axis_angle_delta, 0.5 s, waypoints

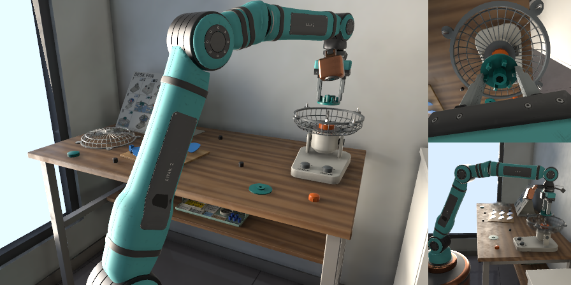R 637 -525 242, 0 0 -100, -31 -95 0, 58. Base. Camera -497 -293 441, 94 14 -32, 14 -99 0

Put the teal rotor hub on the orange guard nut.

position: 0.1 -0.2 -1.6; rotation: 0.26 0.16 -0.95 0.4; gripper: 4.8
base: 0.0 0.0 0.0
